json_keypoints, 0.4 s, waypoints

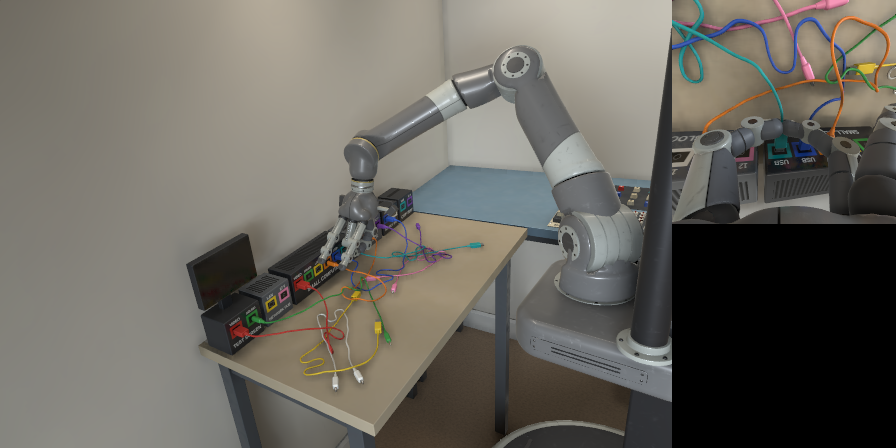R 628 50 51, 7 19 -98, -12 98 18, 0, tips 0 -13 159, 30 125 157, 0 6 161, -30 127 155. Base. Camera -143 940 653, 63 -67 -40, -76 -64 -13
{"arm": {"points": [620.1, 28.0, 168.6, 629.1, 40.6, 49.1, 626.7, 60.1, 52.7], "thumb": [0.0, -13.3, 158.7], "index": [30.3, 124.8, 156.9], "middle": [0.0, 6.0, 161.4], "ring": [-30.3, 126.7, 155.1]}, "base": [0.0, 0.0, 0.000]}

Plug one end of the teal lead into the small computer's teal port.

{"arm": {"points": [624.8, 28.1, 168.2, 634.1, 40.7, 48.8, 631.7, 60.2, 52.3], "thumb": [0.0, -4.1, 153.2], "index": [30.3, 127.5, 154.2], "middle": [0.0, -8.7, 151.9]}, "base": [0.2, 0.0, 0.000]}
